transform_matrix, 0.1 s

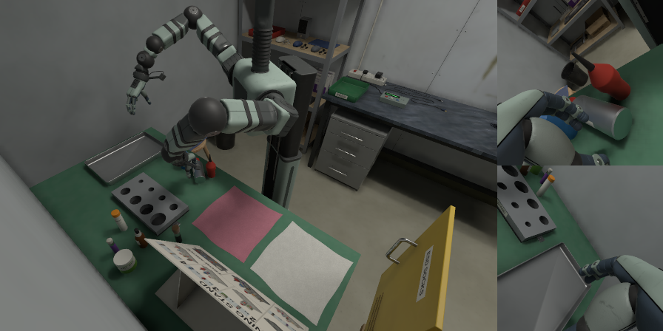R 503 -260 228, 0 0 -100, 77 64 0, 81, tips 13 -11 103, 20 89 104, 5 90 105, -9 34 56. L 365 67 88, 0 1 -100, 50 87 1, 41, tips 13 -13 105, 20 -66 106, 5 -66 105, -8 -34 55. Base. Camera 435 806 801, -30 -67 -68, -93 37 4
right matrix: -0.635 0.772 -0.002 0.503 0.772 0.635 -0.004 -0.260 -0.002 -0.005 -1.000 0.228; gripper: 0.081; thumb: 0.013 -0.011 0.103; index: 0.020 0.089 0.104; middle: 0.005 0.090 0.105; ring: -0.009 0.034 0.056
left matrix: -0.866 0.501 0.002 0.365 0.501 0.866 0.007 0.067 0.001 0.007 -1.000 0.088; gripper: 0.041; thumb: 0.013 -0.013 0.105; index: 0.020 -0.066 0.106; middle: 0.005 -0.066 0.105; ring: -0.008 -0.034 0.055
base: 0.000 0.000 0.000

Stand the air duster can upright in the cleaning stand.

right matrix: -0.635 0.772 -0.002 0.503 0.772 0.635 -0.004 -0.260 -0.002 -0.004 -1.000 0.228; thumb: 0.013 -0.010 0.103
left matrix: -0.866 0.501 0.002 0.365 0.501 0.866 0.008 0.067 0.002 0.008 -1.000 0.088; gripper: 0.035; thumb: 0.013 -0.014 0.105; index: 0.020 -0.064 0.106; middle: 0.005 -0.064 0.105; ring: -0.008 -0.034 0.056
